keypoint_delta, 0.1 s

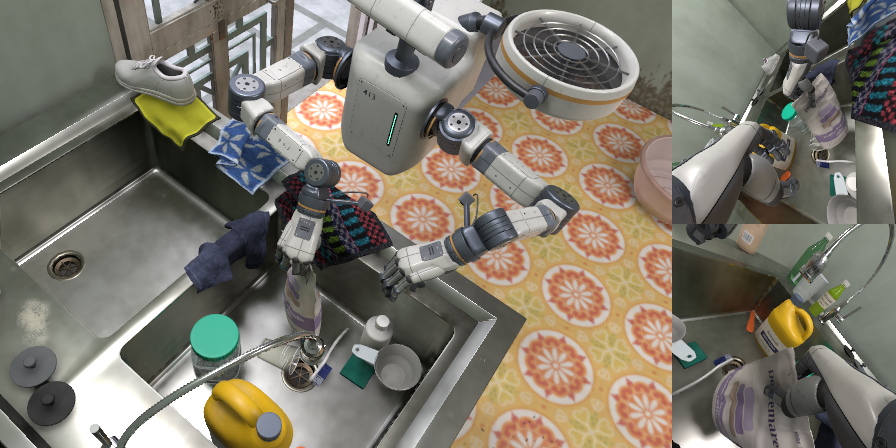R 40 982 595, -9 99 -7, -26 -9 -96, 0, tips 33 38 123, 20 46 124, 5 38 121, -12 43 119, -28 49 110. L 239 890 521, -11 98 -14, 99 11 3, 34, tips 15 -22 125, 21 -71 125, 4 -71 125, -12 -72 122, -27 -74 110. Camera 1232, 10 80 59, 99 -12 0

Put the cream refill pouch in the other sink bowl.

R500522500501500504499500496t487528487i499484492m500499499r500500500l500500500 L500500501505500499496499499t500500500i500500500m500500500r500500500
